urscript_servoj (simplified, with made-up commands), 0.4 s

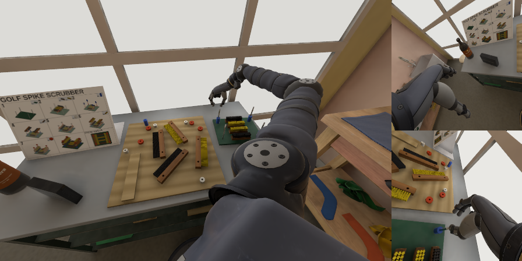R joints 67 94 -77 64 129 -62 -63, 411 -679 162, 0 0 -100, 93 37 0, 30, tips 15 24 124, 24 69 125, 6 69 125, -10 41 62, -22 40 57. L joints 4 118 36 118 110 -79 43, 400 303 462, 0 0 -100, -100 0 0, 96, tips 15 12 123, 21 -106 124, 4 -106 125, -13 -107 122, -28 -104 102. Torso joints 777. Base. Head -52 44. Camera 99 -65 604, 44 -57 -70, -79 -61 0
right: servoj([1.1749, 1.6488, -1.3435, 1.1121, 2.2446, -1.0765, -1.1028])
right: rq_move(176)
right: set_thumb([0.015, 0.024, 0.124])
right: set_index([0.024, 0.069, 0.125])
right: set_middle([0.006, 0.069, 0.125])
right: set_ring([-0.010, 0.041, 0.062])
right: set_little([-0.022, 0.040, 0.057])
left: servoj([0.0678, 2.0567, 0.6320, 2.0682, 1.9261, -1.3808, 0.7443])
left: rq_move(0)
left: set_thumb([0.015, 0.012, 0.123])
left: set_index([0.021, -0.106, 0.124])
left: set_middle([0.004, -0.106, 0.125])
left: set_ring([-0.013, -0.107, 0.122])
left: set_little([-0.028, -0.104, 0.102])
set_torso([0.777])
set_base([0.000, 0.000, 0.0000])
set_head([-0.9132, 0.7751])

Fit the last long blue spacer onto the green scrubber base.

right: servoj([1.1657, 1.5508, -1.2742, 1.2988, 1.9467, -0.9049, -0.6199])
right: rq_move(177)
right: set_index([0.024, 0.068, 0.125])
right: set_middle([0.006, 0.070, 0.125])
right: set_ring([-0.010, 0.040, 0.065])
right: set_little([-0.021, 0.039, 0.059])
left: servoj([0.0692, 2.0555, 0.6319, 2.0688, 1.9262, -1.3815, 0.7444])
set_base([0.000, 0.000, -0.0005])
